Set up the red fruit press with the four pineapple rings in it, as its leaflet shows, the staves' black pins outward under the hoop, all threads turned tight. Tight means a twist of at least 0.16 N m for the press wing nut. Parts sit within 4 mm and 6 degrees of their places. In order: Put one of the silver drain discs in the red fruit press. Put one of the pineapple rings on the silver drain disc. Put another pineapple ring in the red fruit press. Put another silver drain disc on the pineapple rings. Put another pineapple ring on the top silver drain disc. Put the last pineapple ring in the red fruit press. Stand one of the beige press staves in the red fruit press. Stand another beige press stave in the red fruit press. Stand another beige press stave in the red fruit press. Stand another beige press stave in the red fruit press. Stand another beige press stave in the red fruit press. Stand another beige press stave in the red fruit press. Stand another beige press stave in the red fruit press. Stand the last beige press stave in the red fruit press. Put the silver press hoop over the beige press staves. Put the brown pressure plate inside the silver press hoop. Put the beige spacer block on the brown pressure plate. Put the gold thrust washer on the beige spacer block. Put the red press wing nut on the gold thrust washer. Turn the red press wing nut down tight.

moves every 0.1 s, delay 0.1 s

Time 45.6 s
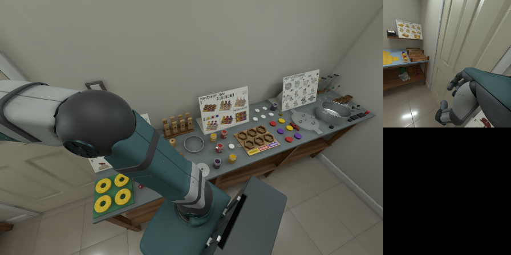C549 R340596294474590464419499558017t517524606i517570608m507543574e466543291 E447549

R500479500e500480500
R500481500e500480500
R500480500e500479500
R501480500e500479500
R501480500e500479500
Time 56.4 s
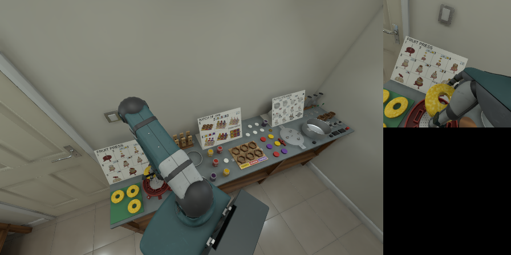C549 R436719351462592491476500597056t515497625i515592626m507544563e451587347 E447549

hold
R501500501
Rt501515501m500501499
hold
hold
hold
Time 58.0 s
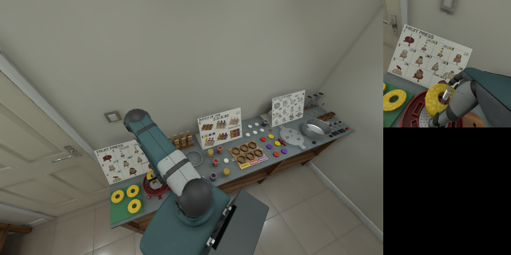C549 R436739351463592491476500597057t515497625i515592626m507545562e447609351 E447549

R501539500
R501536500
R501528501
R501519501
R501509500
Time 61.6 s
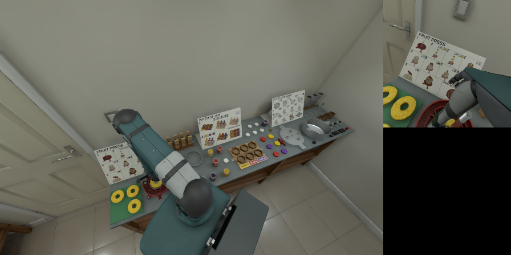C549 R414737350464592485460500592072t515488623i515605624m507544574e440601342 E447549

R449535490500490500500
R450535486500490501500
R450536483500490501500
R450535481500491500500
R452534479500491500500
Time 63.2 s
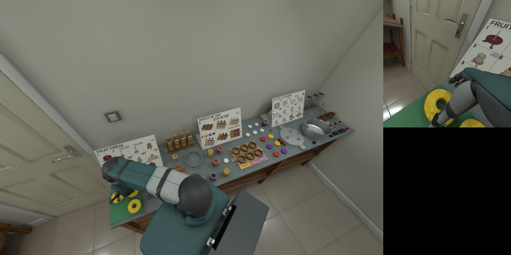C549 R367770330471592474433500575072t515488623i515605624m507544574e425638317 E447549

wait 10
R500508500
R501516500
R501518500
R500514500501500501500
R500508500
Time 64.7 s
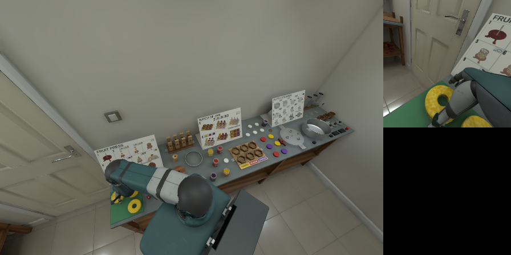C549 R368776330471592474433500574072t515488623i515605624m507544574e427645316 E447549

R500502500500500500500
hold
hold
hold
Rt500506502i500490502
hold
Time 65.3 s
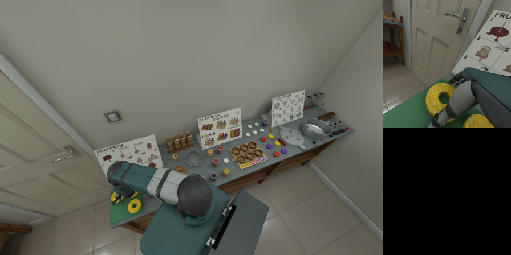C549 R368778330471592474433500574069t515489623i515603624m507544574e427646316 E447549

Rt500506501i500492501
Rt500504500i500495500
Rt500503500i500496500
R500500500t500501500i500499500
Rt500507502i500494501m500500499
Rt500514502i500488501m500500497
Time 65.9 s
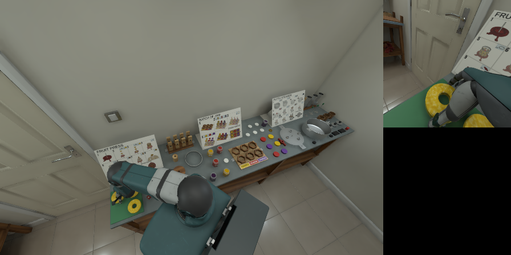C549 R368778330471592474433500574059t515495624i515594625m507544574e427646316 E447549

Rt501517502i501485501
Ri501485501m500500497
Rt500515501i501484500m500500497
Rt500515501m500500497
Rm500500497
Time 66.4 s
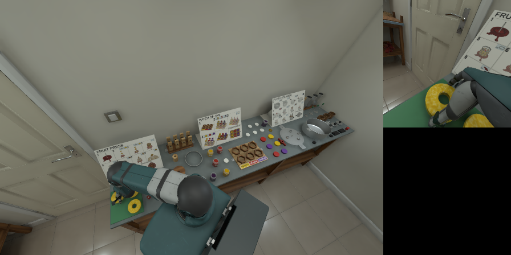C549 R368778330471592474433500574055t515497625i515591626m507544569e427646316 E447549

R501496501
R501486501i501486501m500500497
R507475505500501500500
R518467512500503500500m500500497
R529462518500506500500
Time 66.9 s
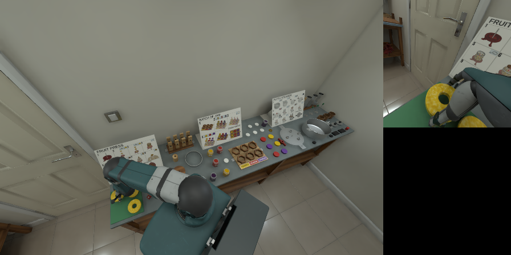C549 R372768332470592475435499576055t515498625i515592626m507544565e425635319 E447549

R538459521500508500500
R543458522500508500500m500501499
R544458521500509500500
R545458519500509500500
R546458517500509500500
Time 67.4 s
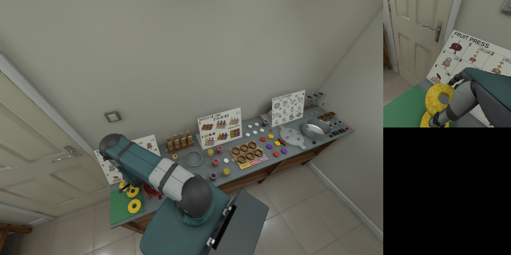C549 R393745344466592480447499585055t515498625i515592626m507545563e430611331 E447549

R546458515500509499500
R547457513500509499500
R548457510500510500500
R549459508500510500500
R550467506500510500500
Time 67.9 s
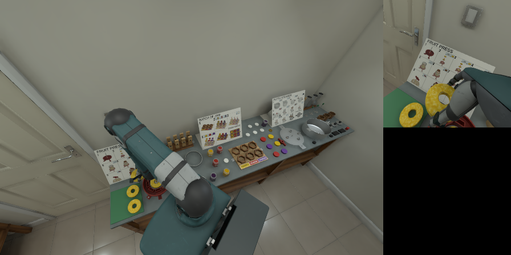C549 R419722350463592487463499593055t515498625i515592626m507545563e443588339 E447549

R550480503500511500500
R542493501500509499500
R526504501500506499500
R513509501
R505507500
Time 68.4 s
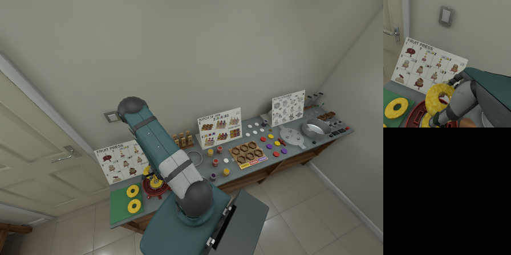C549 R436719351462592491476499597055t515498625i515592626m507545563e450587347 E447549

R503503500500501500500
hold
hold
hold
R499505501t502515501i500485500
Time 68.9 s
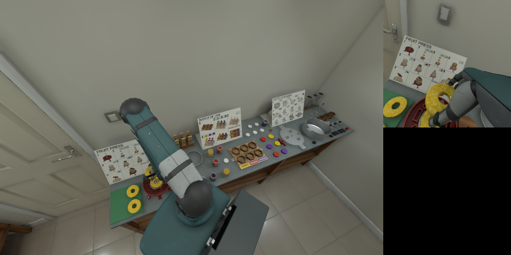C549 R437720351461592492476499597055t515498625i515592626m507545563e450589347 E447549

R500509501
R500511501
R500513500
R500520500
R500530500t499515502
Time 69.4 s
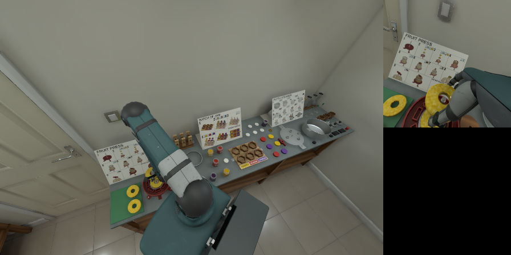C549 R437727351462592492476499597055t517498625i515591626m507545563e449597349 E447549

R500539500
R500544500
R501545500
R501543500
R501535500
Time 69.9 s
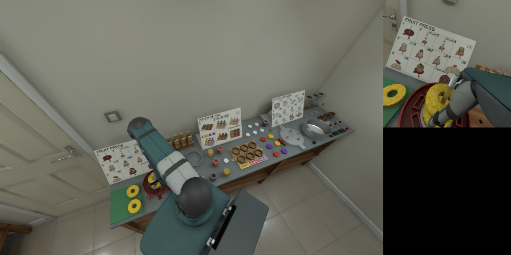C549 R437752351461592492476499597055t516498625i515591626m507545563e447621352 E447549

R501524500
R501512501
hold
hold
hold
Rt500512501i501489501
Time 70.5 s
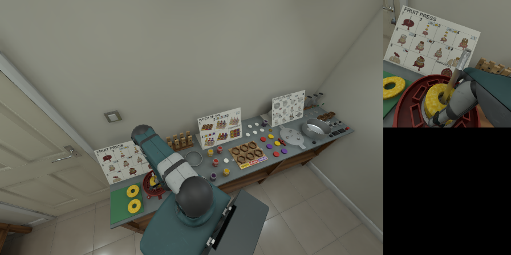C549 R437757351462592492476499597056t516498625i515592626m507545563e447628351 E447549

Rt500504501i500496501
Rt500499500i500501500
Rt500497500i500502500
Rt500496499i500504500
Rt500494498i500511498m500499505
Rm500498507
Rt500497499i501506499m500498507
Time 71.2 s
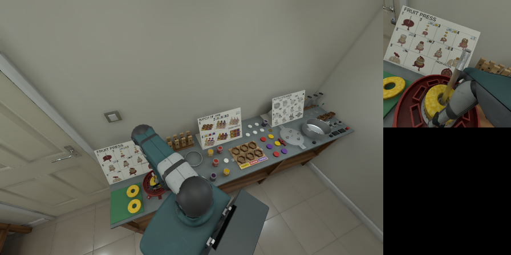C549 R437757351462592492476499597068t515490624i514603624m507543567e447627351 E447549

Rm500500506
hold
Rm500501503
hold
hold
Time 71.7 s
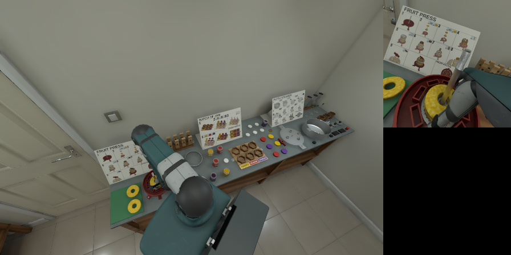C549 R437757351462592492476499597069t515489623i515604624m507543574e447627351 E447549

hold
R501490500t500514501i500488501
R503480502500499497500t500516498
R513480509500493487500t500514495i500488497
R525485516500485476500t500511489i500489488
R535492520498478470500t500511485i500487483
